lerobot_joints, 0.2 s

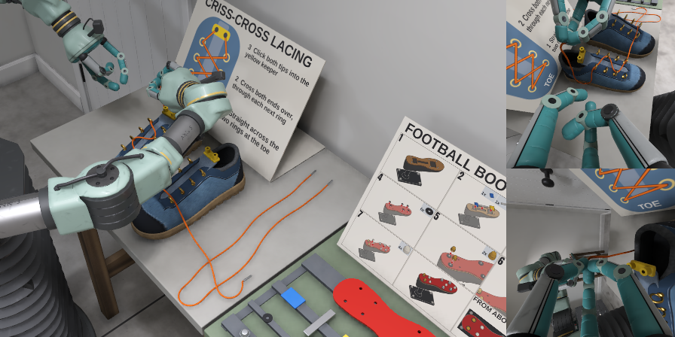R joints 94 6 -92 55 -41 72 -71, 549 174 187, -28 89 -36, -33 -44 -83, 0, tips 0 -11 148, 4 0 144, -6 0 144. L joints 98 73 -79 132 -109 71 -63, 454 224 166, 51 -48 -72, -38 -87 31, 21, tips 0 -28 101, 12 -7 146, -12 -7 146. Torso joints 202. Base. Camera 461 -954 1000, 18 69 -70, 97 -26 0
{"right_j1.pos": 93.5, "right_j2.pos": 6.2, "right_j3.pos": -91.7, "right_j4.pos": 54.9, "right_j5.pos": -41.3, "right_j6.pos": 72.5, "right_j7.pos": -70.6, "right_grip.pos": 0, "right_thumb_x.pos": 0.0, "right_thumb_y.pos": -11.0, "right_thumb_z.pos": 147.7, "right_index_x.pos": 4.4, "right_index_y.pos": 0.1, "right_index_z.pos": 143.9, "right_middle_x.pos": -5.9, "right_middle_y.pos": -0.1, "right_middle_z.pos": 143.7, "left_j1.pos": 97.8, "left_j2.pos": 73.0, "left_j3.pos": -78.7, "left_j4.pos": 132.2, "left_j5.pos": -109.4, "left_j6.pos": 70.7, "left_j7.pos": -63.3, "left_grip.pos": 15, "left_thumb_x.pos": 0.0, "left_thumb_y.pos": -28.1, "left_thumb_z.pos": 101.4, "left_index_x.pos": 11.9, "left_index_y.pos": -7.4, "left_index_z.pos": 146.1, "left_middle_x.pos": -12.3, "left_middle_y.pos": -7.0, "left_middle_z.pos": 146.2, "t1.pos": 202.0, "forward.pos": 0.0, "left.pos": 0.0, "turn_left.pos": 0.0}

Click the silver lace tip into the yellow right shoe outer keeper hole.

{"right_j1.pos": 95.8, "right_j2.pos": 8.4, "right_j3.pos": -94.2, "right_j4.pos": 62.4, "right_j5.pos": -37.2, "right_j6.pos": 61.1, "right_j7.pos": -48.5, "right_grip.pos": 2, "right_thumb_x.pos": 0.0, "right_thumb_y.pos": -5.8, "right_thumb_z.pos": 145.4, "right_index_x.pos": -9.8, "right_index_y.pos": -7.4, "right_index_z.pos": 133.1, "right_middle_x.pos": 8.1, "right_middle_y.pos": -5.5, "right_middle_z.pos": 133.8, "left_j1.pos": 95.3, "left_j2.pos": 74.7, "left_j3.pos": -76.6, "left_j4.pos": 132.6, "left_j5.pos": -109.9, "left_j6.pos": 67.3, "left_j7.pos": -46.3, "left_grip.pos": 15, "left_thumb_x.pos": 0.0, "left_thumb_y.pos": -27.6, "left_thumb_z.pos": 100.7, "left_index_x.pos": 12.2, "left_index_y.pos": -7.4, "left_index_z.pos": 146.0, "left_middle_x.pos": -12.5, "left_middle_y.pos": -7.1, "left_middle_z.pos": 146.1, "t1.pos": 202.0, "forward.pos": 0.0, "left.pos": -0.2, "turn_left.pos": 0.0}
